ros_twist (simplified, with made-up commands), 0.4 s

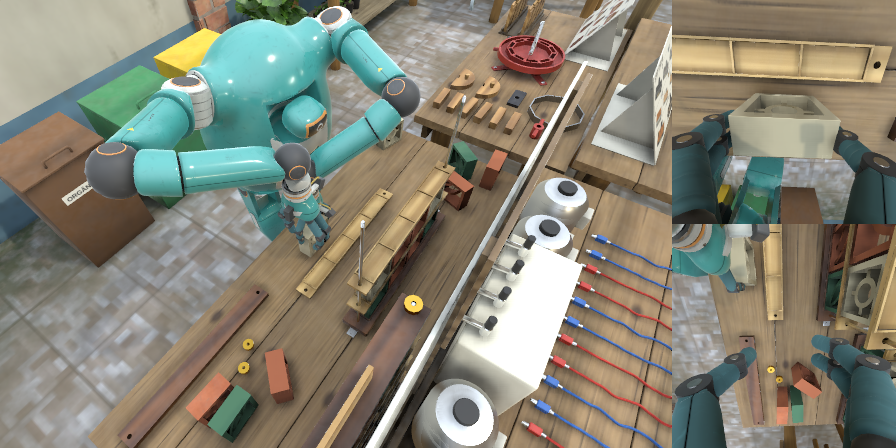R 380 -199 295, 3 0 -100, 97 25 3, 61, tips 0 -39 145, 12 38 147, -12 38 147. L 256 -88 101, 0 1 -100, 21 -98 -1, 94, tips 0 56 146, 12 -56 147, -12 -55 147. Base. Camera 839 -498 1049, -46 40 -80, 68 73 -3

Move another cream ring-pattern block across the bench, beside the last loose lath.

right_twist: {linear: {x: 0.000, y: 0.000, z: 0.000}, angular: {x: 0.00, y: 0.00, z: 0.00}}
right_gripper: {position: 0.061}
right_thumb: {thumb_x: 0.000, thumb_y: 0.000, thumb_z: 0.000}
right_index: {index_x: 0.000, index_y: 0.000, index_z: 0.000}
right_middle: {middle_x: 0.000, middle_y: 0.000, middle_z: 0.000}
left_twist: {linear: {x: 0.000, y: -0.001, z: -0.008}, angular: {x: -0.02, y: 0.01, z: 0.00}}
left_gripper: {position: 0.079}
left_thumb: {thumb_x: 0.000, thumb_y: 0.000, thumb_z: 0.000}
left_index: {index_x: 0.000, index_y: 0.000, index_z: 0.000}
left_middle: {middle_x: 0.000, middle_y: 0.000, middle_z: 0.000}
cmd_vel: {linear: {x: 0.000, y: 0.000}, angular: {z: 0.000}}
